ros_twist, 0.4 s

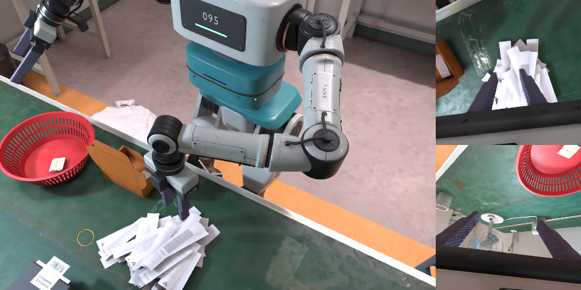R 457 -439 273, 58 -43 -70, 59 81 -1, 128. L 467 132 95, 2 0 -100, 10 99 0, 48. Base. Camera 797 526 881, -53 -41 -74, -61 79 -1

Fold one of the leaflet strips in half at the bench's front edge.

right_twist: {linear: {x: 0.000, y: 0.000, z: 0.000}, angular: {x: 0.00, y: 0.00, z: 0.00}}
right_gripper: {position: 0.128}
left_twist: {linear: {x: 0.085, y: 0.084, z: -0.001}, angular: {x: 0.00, y: 0.06, z: -0.26}}
left_gripper: {position: 0.048}
cmd_vel: {linear: {x: 0.000, y: 0.000}, angular: {z: 0.000}}
